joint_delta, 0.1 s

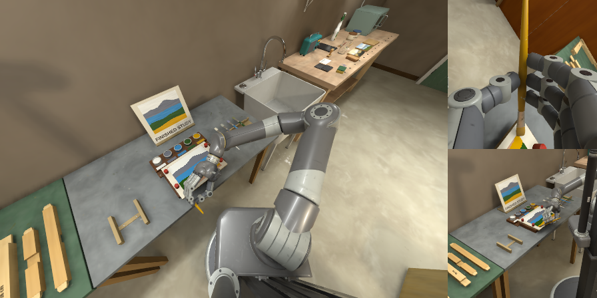R joints 32 71 68 126 -25 70 -84, 209 289 129, -84 40 -38, 7 77 64, 5, tips 0 -14 175, 30 13 177, 0 14 178, -30 14 178. Torso joints 769. Base. Camera 13 158 779, 58 1 -81, 2 -100 0

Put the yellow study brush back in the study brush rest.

R519499493490487526481495t500537477i500478490m500476488r500473486 B500500500
